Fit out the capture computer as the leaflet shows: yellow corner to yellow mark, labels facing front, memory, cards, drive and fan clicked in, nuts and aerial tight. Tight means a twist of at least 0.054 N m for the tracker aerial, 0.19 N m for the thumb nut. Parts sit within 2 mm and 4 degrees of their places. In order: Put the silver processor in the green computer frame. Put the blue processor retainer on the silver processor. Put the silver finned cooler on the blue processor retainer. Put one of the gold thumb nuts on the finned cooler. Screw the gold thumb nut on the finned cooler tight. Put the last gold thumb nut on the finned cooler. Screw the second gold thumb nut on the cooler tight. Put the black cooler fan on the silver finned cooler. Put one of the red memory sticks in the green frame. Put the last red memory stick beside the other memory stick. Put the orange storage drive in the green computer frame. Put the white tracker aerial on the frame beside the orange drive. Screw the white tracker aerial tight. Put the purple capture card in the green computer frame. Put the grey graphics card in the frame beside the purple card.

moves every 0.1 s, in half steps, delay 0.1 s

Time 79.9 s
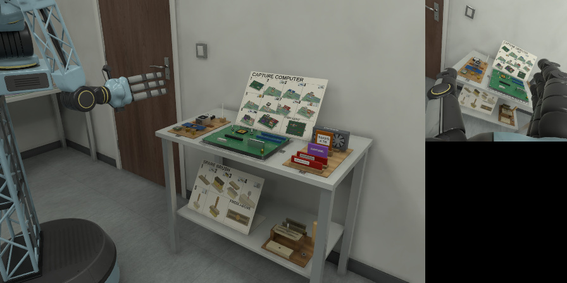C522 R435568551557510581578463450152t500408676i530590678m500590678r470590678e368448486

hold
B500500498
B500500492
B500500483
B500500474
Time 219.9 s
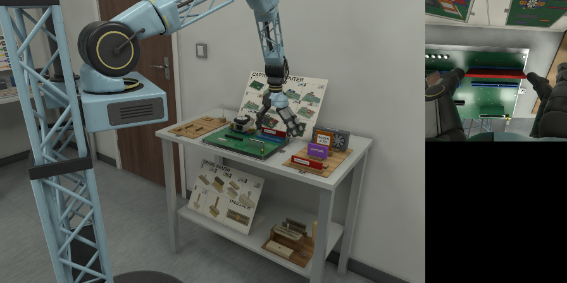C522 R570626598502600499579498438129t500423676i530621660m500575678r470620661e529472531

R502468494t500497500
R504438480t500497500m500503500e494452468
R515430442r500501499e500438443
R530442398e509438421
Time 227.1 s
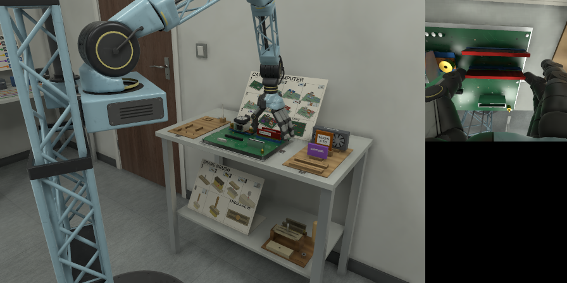C522 R563626590502600499578498438116t500428676i530596676m500567678r470595676e528465527

R500510500
R502516501
R502522501
R500524500
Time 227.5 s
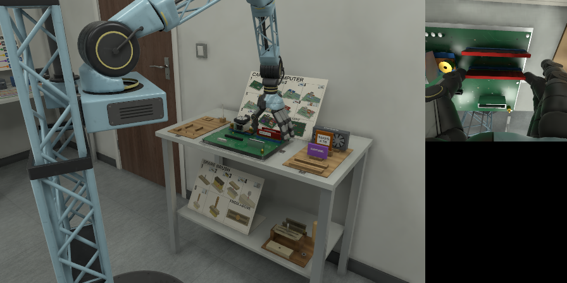C522 R563626590502600499578498438116t500428676i530596676m500567678r470595676e528466528

R499522497
R498516499
hold
hold
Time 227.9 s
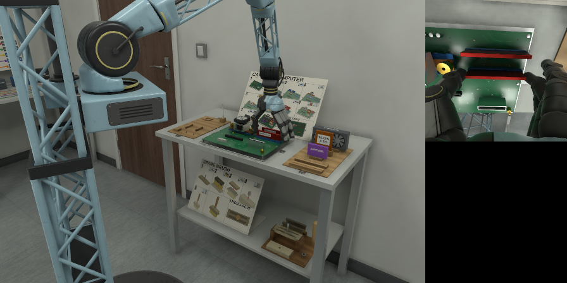C522 R563627590502600499578498438116t500428676i530596676m500567678r470595676e528466528

R500506500
R500496500
R500494500
hold
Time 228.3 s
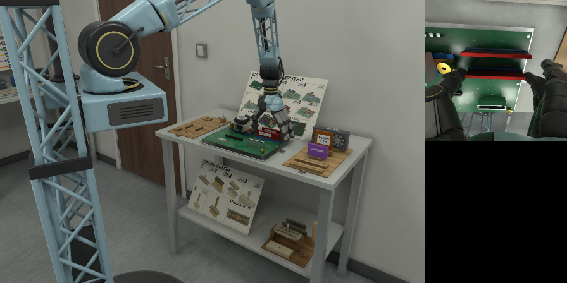C522 R563627590502600499578498438116t500428676i530596676m500567678r470595676e527466528

hold
Rt500528501i500498500m500456496r500499500
R500496500t500518502m500470500
Rt500506501i500499500m500490501
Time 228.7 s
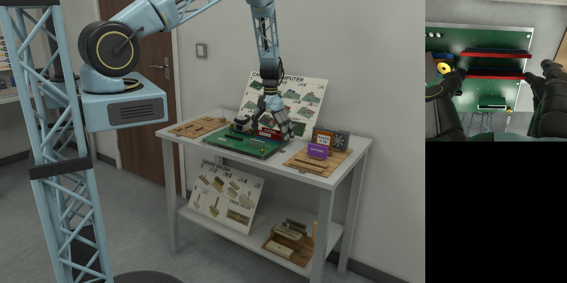C522 R563627590502600499578498438117t500427676i530594676m500567678r470593677e527465528

Rt500501500i500502500m500501500r500501500
Rt500500499
R498498499t500499500
R499498497499500502500m500499500
Rt500497501m500502501
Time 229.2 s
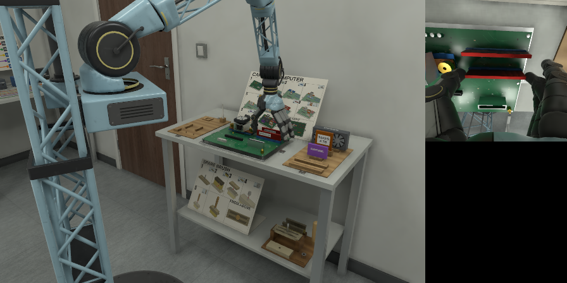C522 R563627590502600499578498438121t500426675i530596676m500570678r470595676e527465528

R500500500t500497501
Rm500502500
Ri500512493m500503500r500512493
Rt500499500i500520488m500503500r500517491
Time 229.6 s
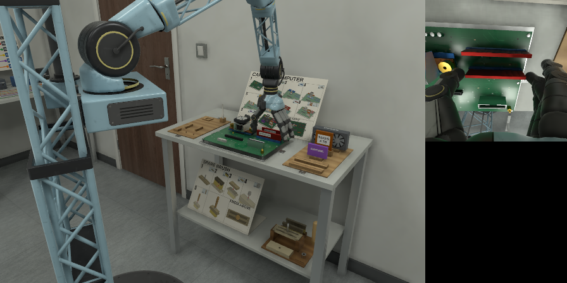C522 R563627590501600499578498438127t500423676i530597676m500572678r470596676e528466528

Ri500520487m500503500r500520489
Rt500500499i500515489r500518488
Ri500511491
Ri500508493r500505496
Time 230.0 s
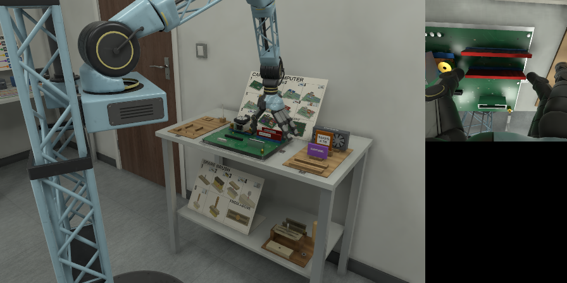C522 R563627590501600499578498438129t500422676i530619662m500575678r470618663e528466528

Ri500506495r500505496
Rr500505496
Rr500505496
R503482497501500498500t500503500m500498499
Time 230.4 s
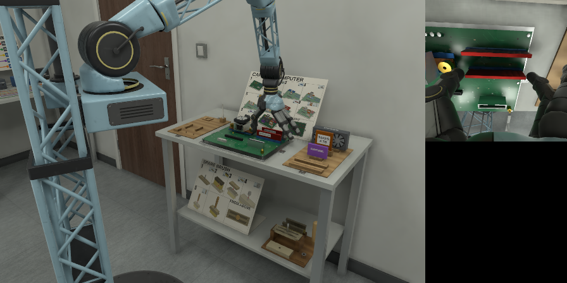C522 R563627590501600499578498438129t500422675i530625657m500575678r470623659e528466528

R509452492503500497500t500506501m500494500
R532430475514500490500t500509501m500491500
R563432445530500480500t500511500m500489500
R587446423540500473500m500489500e508432393
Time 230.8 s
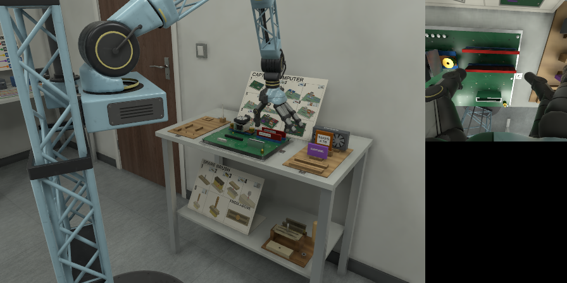C522 R569616585509599508578498438114t500430676i530625657m500567678r470623659e525454520

R593460417544498470500t500507500m500489500e513448399
R589472424544498468500t500505500m500495500
R583482429542498468500t500506500m500495500
R580488430540500467500t500508500m500496500e523502444
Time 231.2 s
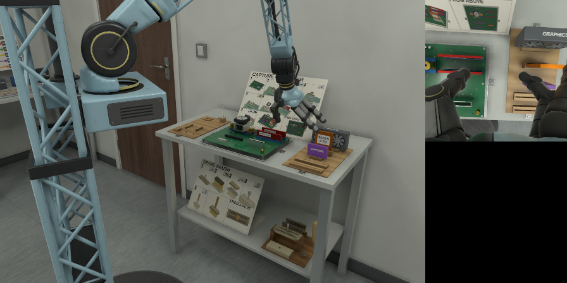C522 R587609571528589536579499439098t500437676i530625657m500558678r470623659e527447503

R584494425540502467500t500498500m500498500e538522437
R589498422544504464500t500506500i500496503m500485499r500500499
R582508430540504467500t500499500i500500501m500498500r500502498
R565520444532504473500t500504500
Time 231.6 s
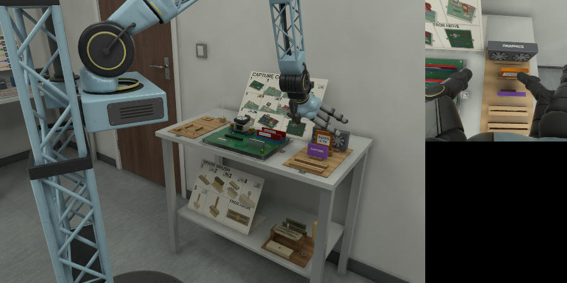C522 R602607558545570555578498438087t500440676i530623658m500550678r470621660e533450494

R541522465523502480500t500504500
R518516483r500505496
hold
Rr500503497
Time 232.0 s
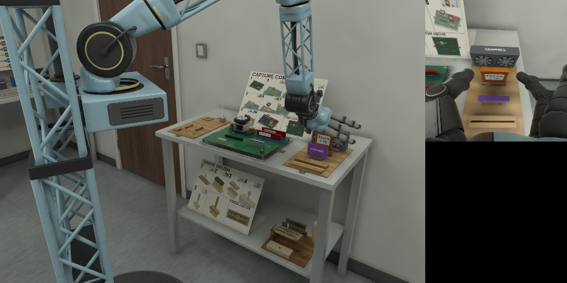C522 R610610552553558563578498437086t500443676i530624657m500553678r470623659e542461485

Rr500501499
hold
hold
R506506513
R513512523
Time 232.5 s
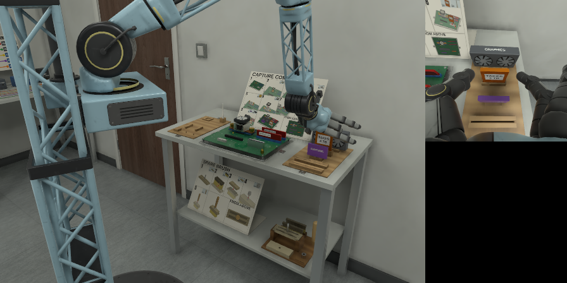C522 R610610552553557563577498437085t500444676i530624657m500553678r470625657e542462485

R516520527500498500500
R515524520
R509528509
R503528503
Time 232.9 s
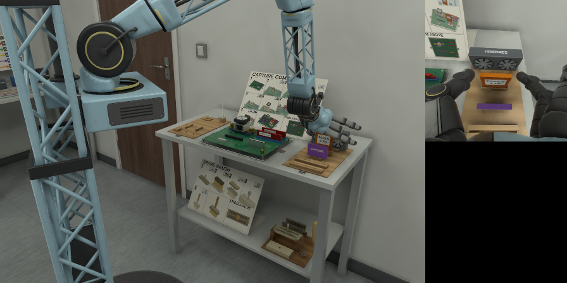C522 R613615556552557563578498438085t500444676i530624657m500553678r470625657e544467487

R500518500
hold
R500500500
Rt500501500m500498500
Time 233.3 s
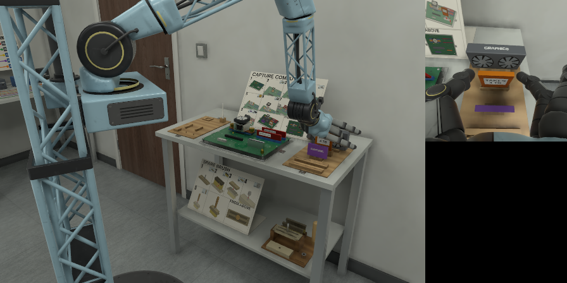C522 R613618557552557563578498438085t500444676i530624657m500553678r470625657e545469487

Rt500505500m500495500
hold
Rm500495500
Rt500505500m500495500
Rt500505500m500495500
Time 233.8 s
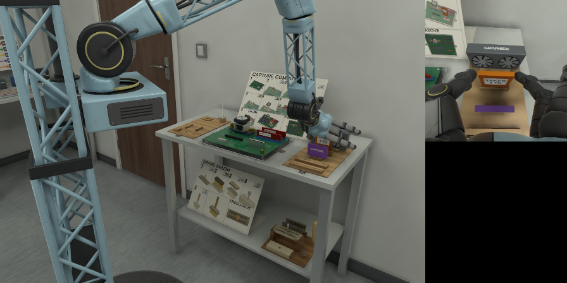C522 R613618557552557563578498437075t500449676i530624657m500547678r470625657e545469488

Rt500505500m500495500
Rt500505500m500495500
Rt500505500m500495500
Rt500501500m500499500
Rt500511498i500497503m500482496r500496503
Rt500523495i500493506m500465490r500493506
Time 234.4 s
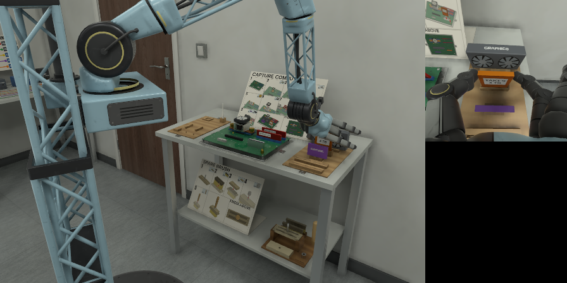C522 R613618557552557563578498437067t500453676i530624657m500544678r470625657e545469488

Rt500531492m500454484r500493506
Ri500492506r500492506
Rt500532491i500492506m500454483r500492506
Ri500492506m500454484r500492506
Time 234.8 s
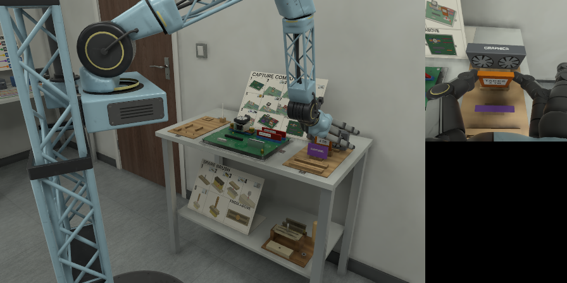C522 R613618557552557563578498437063t500455676i530616664m500541678r470616664e545469488

Ri500492505r500492505
Ri500492505r500492505
R501486498i500492505r500492505e492488506
R500462500t500531492i500492505r500492505
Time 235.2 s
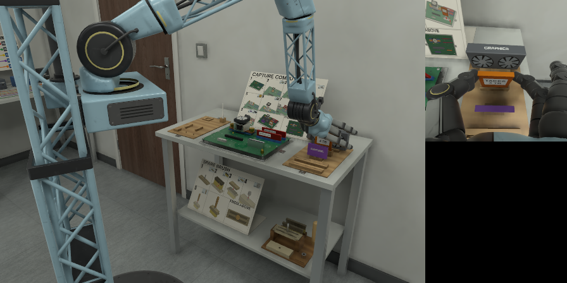C522 R613618557552557563578498437063t500455675i530607670m500541678r470607670e545469488

R493438502i500493504r500492504
R480426504
R451432509498500499500
R417444516i500498501r500496501
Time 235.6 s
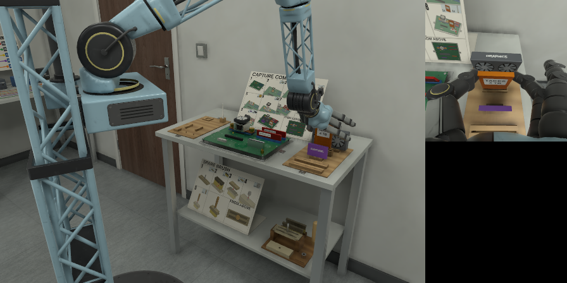C522 R611606557553557563578498437063t500455675i530599675m500541678r470598675e538456488

R387462522498502499500
R377474522e453450554
R375486522e456462557
R376492524e461472553
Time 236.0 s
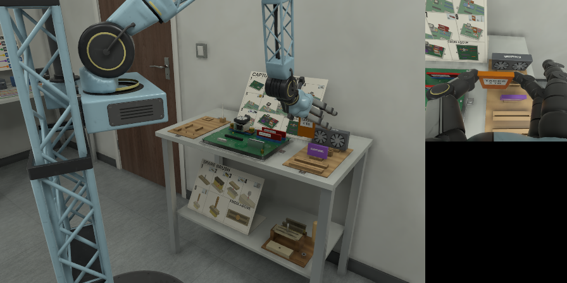C522 R589598561554558562577497436063t500455675i530598675m500541678r470594676e529446497

R374500523
R374504523
R376510524500498500500
R383516522
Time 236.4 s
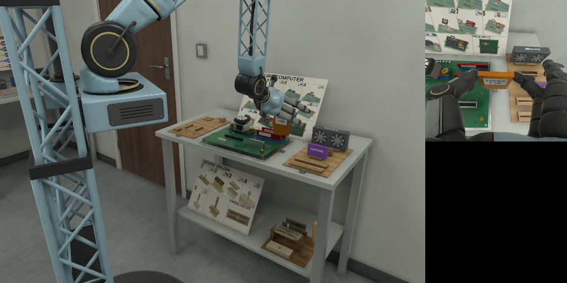C522 R567598565554558562577497436063t500455675i530598675m500541678r470594676e524444505

R403524518502498501500
R430532513
R462528506
R482516503
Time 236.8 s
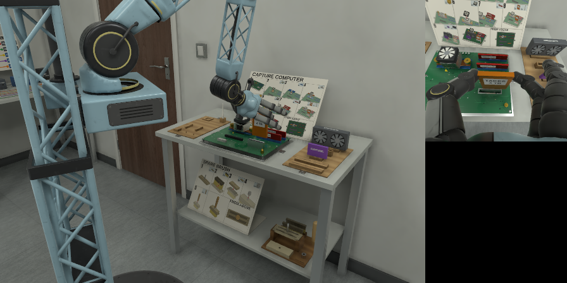C522 R546603569553557563578497437063t500455675i530598675m500541678r470594676e524450515

hold
hold
hold
R500508500501498503500e503508505
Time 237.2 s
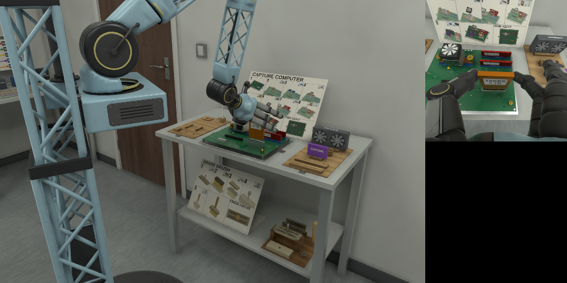C522 R545604570553557563578497437063t500455675i530598675m500541678r470594676e524450516

R500516500e508516507
R500522500e511524510
R500520500e513522506
R500512500
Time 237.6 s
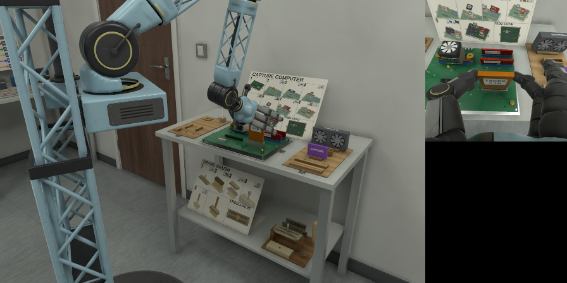C522 R545608570552557564578498438063t500455675i530598675m500541678r470594676e526454517

hold
hold
hold
R500516500500502500500
R498532499
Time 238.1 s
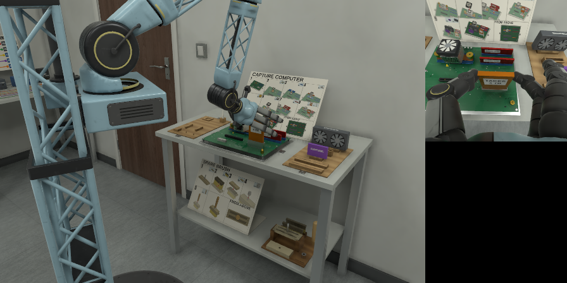C522 R545609570552557563578498438063t500455675i530598675m500541678r470594676e527456518

R498536499
R501526498
R501520498
R501524498
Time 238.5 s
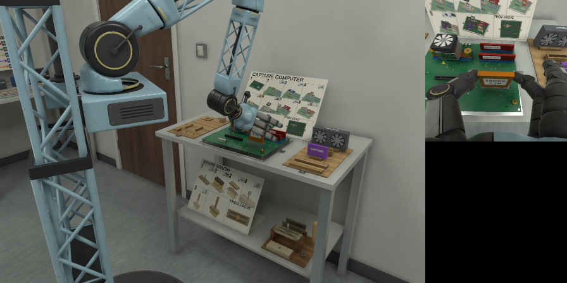C522 R545614570552557563578498437063t500455675i530598675m500541677r470594676e530461519

R500524500
hold
R501520498
R500520500
